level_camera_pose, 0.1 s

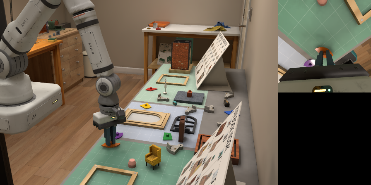R -107 558 956, -1 100 0, -81 0 -59, 10. Base. Camera 580, 0 36 93, 100 0 0
R473640489499600500419500441010 B500500500

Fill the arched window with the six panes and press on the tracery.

R474633490499600500421500439000
